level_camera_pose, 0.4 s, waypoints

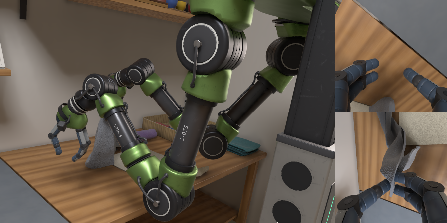R -196 295 1108, -30 92 27, 78 39 -49, 0, tips 0 -7 143, 12 9 145, -12 8 144. L -254 373 856, -8 99 7, -98 -9 15, 39, tips 0 28 145, 12 -28 146, -12 -28 146. Base. Camera 533, 3 23 97, 99 -13 0
R451574527470592527578539451000t500500500i500500500m500500500 L436593464492599507402491515039t500500500i500500500m500500500 B500500500

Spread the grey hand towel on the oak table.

R459580531473593525576536447000t500518490i500485493m500486493 L439595470493600507403492521039
